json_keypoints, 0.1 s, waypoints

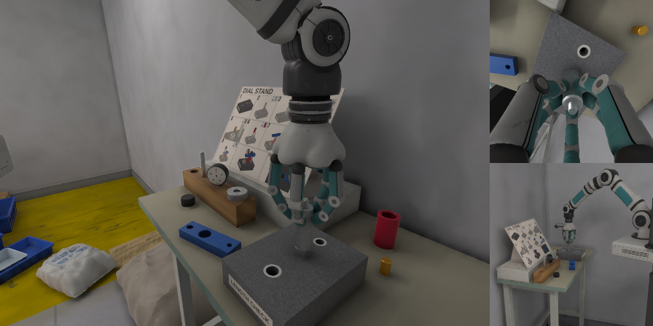R 660 -39 134, 0 0 -100, -14 -99 0, 23, tips 0 -17 147, 17 -7 147, 14 16 146, -11 17 147, -18 -5 146. Camera 470 -358 342, 26 91 -32, 96 -29 -2
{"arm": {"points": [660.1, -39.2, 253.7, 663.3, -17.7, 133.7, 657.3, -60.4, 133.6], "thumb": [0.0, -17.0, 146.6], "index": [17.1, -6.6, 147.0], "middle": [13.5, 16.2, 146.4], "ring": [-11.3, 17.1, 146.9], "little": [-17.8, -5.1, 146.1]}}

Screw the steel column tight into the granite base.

{"arm": {"points": [659.3, -39.5, 254.4, 665.0, -26.1, 134.5, 653.9, -52.8, 134.4], "thumb": [0.0, -13.1, 144.7], "index": [8.7, -2.6, 142.7], "middle": [6.9, 10.0, 142.7], "ring": [-6.2, 8.5, 142.9], "little": [-11.5, -3.4, 142.9]}}
